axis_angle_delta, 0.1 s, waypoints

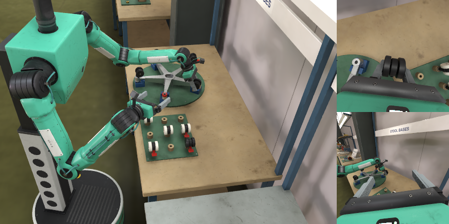R 519 -85 434, 44 90 -7, 89 -42 19, 110. L 665 408 147, 44 -8 -89, -17 -99 0, 45. Base. Camera 714 -1177 1329, -10 75 -66, 99 16 3

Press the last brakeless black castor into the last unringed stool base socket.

right position: 0.0 0.0 0.0; rotation: 0.80 -0.60 -0.03 0.1
left position: 1.0 5.2 -0.3; rotation: 0.02 -0.03 1.00 5.2; gripper: 3.0
base: 0.0 0.0 0.0
